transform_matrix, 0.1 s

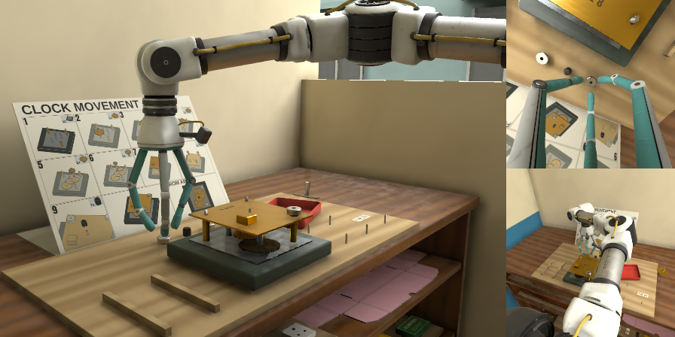R 710 60 46, 0 0 -100, 6 100 0, 34, tips 0 -23 200, 20 12 200, -20 12 200. Base. Camera 31 577 320, 65 -73 -20, -75 -67 0
matrix: -0.998 0.055 0.002 0.710 0.055 0.998 0.004 0.060 -0.002 0.004 -1.000 0.046; gripper: 0.034; thumb: 0.000 -0.023 0.200; index: 0.020 0.012 0.200; middle: -0.020 0.012 0.200
base: 0.000 0.000 0.000

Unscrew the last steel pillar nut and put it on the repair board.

matrix: -0.939 0.345 0.002 0.707 0.345 0.938 0.004 0.058 -0.001 0.005 -1.000 0.087; thumb: 0.000 -0.024 0.200
